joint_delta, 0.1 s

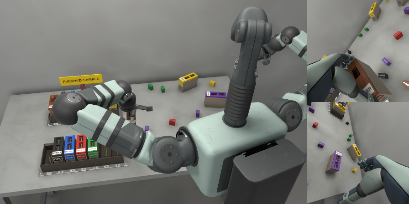R joints 151 81 48 106 68 -16 -89, 452 -380 1072, 0 0 -100, 87 49 0, 81, tips 13 -10 103, 18 89 104, 3 90 105, -11 90 102. L joints 133 51 49 131 47 15 -38, 454 176 1001, 0 0 -100, -93 36 0, 81, tips 12 15 101, 18 -94 101, 4 -93 104, -10 -93 101. Torso joints 756. Base. Camera -448 472 1873, 70 -31 -64, -40 -92 0

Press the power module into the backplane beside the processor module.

L553610459455516437371500t496475504i500519505m501514502r500508502 B500500500
